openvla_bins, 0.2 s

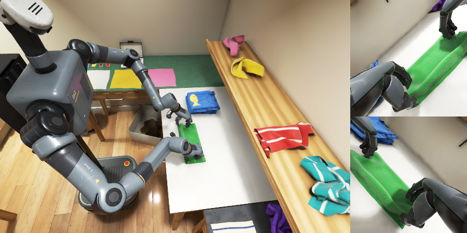R 91 218 963, -10 64 76, 92 -22 31, 41, tips 17 18 124, 26 76 124, 6 75 125, -15 75 121. L 49 51 1103, -10 64 76, -99 -7 -8, 40, tips 17 -18 123, 26 -75 124, 6 -75 124, -15 -75 121. Base. Camera 1721, 5 -64 -77

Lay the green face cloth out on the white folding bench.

127 123 122 128 128 128 107 128 128 128 128 128 128 128 128 128 128 128 128 127 124 122 128 128 128 106 128 128 128 128 128 128 128 128 128 128 128 128 128 128 128
